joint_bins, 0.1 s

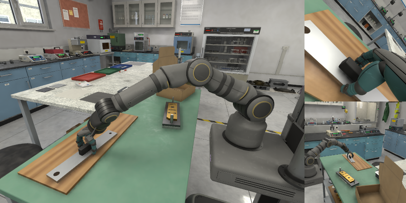R joints -21 56 14 62 -52 41 68, 630 251 823, 1 0 -100, 99 -13 1, 49, tips 13 8 105, 18 69 105, 3 70 105. Torso joints 480. Base. Camera 253 618 1224, 29 -88 -39, -95 -32 2

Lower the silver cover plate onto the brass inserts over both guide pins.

129 125 130 126 130 132 124 108 128 128 127 128 128 128 128 128 128 128 128 128 128
